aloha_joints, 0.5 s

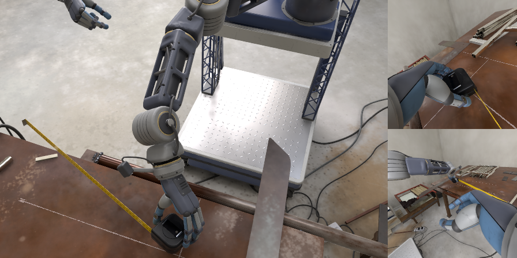R joints 57 46 -2 101 47 86 -87, 498 -368 933, -29 77 -57, 94 34 0, 18, tips 13 18 104, 13 61 105, 6 37 63, -8 34 55. L joints -44 93 -73 53 40 40 99, 924 -5 783, 47 -9 -88, -29 -96 -5, 66, tips 15 -1 105, 17 -79 106, 2 -79 106, -11 -77 102. Torso joints 511. Camera 1194 148 1470, -60 -23 -77, -35 94 -1
[-0.773, 1.627, -1.267, 0.920, 0.703, 0.691, 1.728, 0.81, 0.015, -0.001, 0.105, 0.017, -0.079, 0.106, 0.002, -0.079, 0.106, -0.011, -0.077, 0.102, 1.001, 0.797, -0.040, 1.760, 0.816, 1.502, -1.519, 0.22, 0.013, 0.018, 0.104, 0.013, 0.061, 0.105, 0.006, 0.037, 0.063, -0.008, 0.034, 0.055, 0.511]

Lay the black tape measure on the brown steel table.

[-0.578, 1.751, -1.366, 0.460, 0.642, 0.941, 2.022, 0.63, 0.013, -0.018, 0.104, 0.017, -0.072, 0.107, 0.003, -0.073, 0.105, -0.010, -0.073, 0.102, 1.018, 0.727, -0.048, 1.810, 0.796, 1.532, -1.516, 0.22, 0.013, 0.018, 0.104, 0.013, 0.061, 0.105, 0.006, 0.037, 0.062, -0.008, 0.034, 0.055, 0.511]
